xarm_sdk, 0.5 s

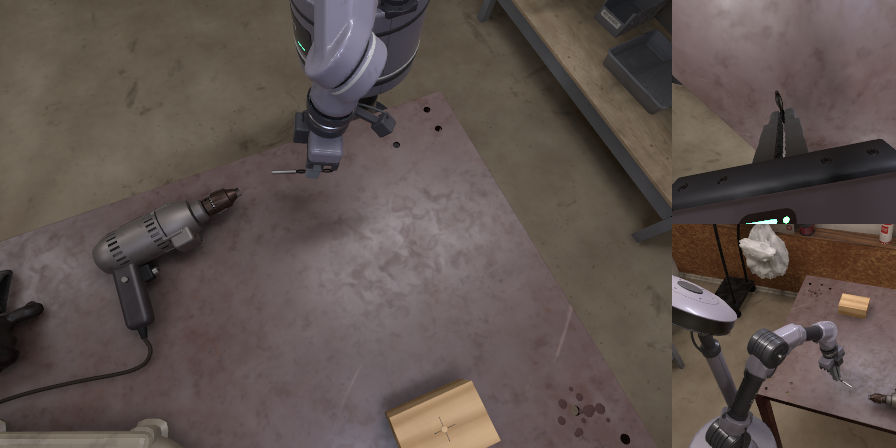R 283 443 91, 20 -7 -98, 35 94 1, 6. Camera 359 761 683, -12 -32 -94, -93 37 -1
arm.set_servo_cartesian([282.6, 443.4, 91.2, 179.7, 12.1, 159.7])
arm.set_gripper_position(48)

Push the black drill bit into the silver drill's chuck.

arm.set_servo_cartesian([312.3, 400.6, 72.8, 179.9, 11.8, 180.1])
arm.set_gripper_position(0)
